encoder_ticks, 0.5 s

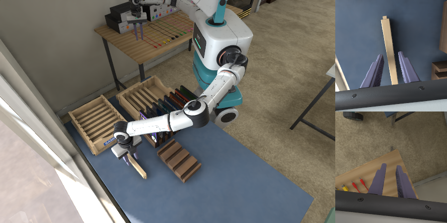R joints 91 74 -80 96 -88 101 -66, 435 -439 984, 0 0 -100, 100 -2 0, 25. L joints 84 45 -103 57 -84 74 -46, 566 410 807, 0 0 -100, -85 -53 0, 38. Torso joints 354. Base. Camera 460 867 1693, -11 -63 -77, -98 18 -1
3088,2886,1137,3137,1045,3200,1292,25,3003,2561,878,2694,1091,2885,1521,38,354,0,0,2048

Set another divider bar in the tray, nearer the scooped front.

3088,2886,1137,3137,1045,3200,1292,25,2982,2552,878,2679,1090,2866,1514,0,354,0,0,2048
